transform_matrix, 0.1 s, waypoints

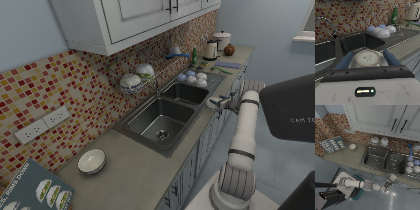R 493 -604 884, 96 -25 -16, -26 -97 -2, 95. Base. Camera -4 398 1630, 63 -50 -59, -67 -74 -8
matrix: 0.146 -0.257 0.955 0.493 -0.060 -0.966 -0.251 -0.604 0.987 -0.020 -0.157 0.884; gripper: 0.095
base: 0.000 0.000 0.000

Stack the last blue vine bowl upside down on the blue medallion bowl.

matrix: 0.140 -0.258 0.956 0.493 -0.058 -0.966 -0.252 -0.603 0.988 -0.020 -0.150 0.884; gripper: 0.059
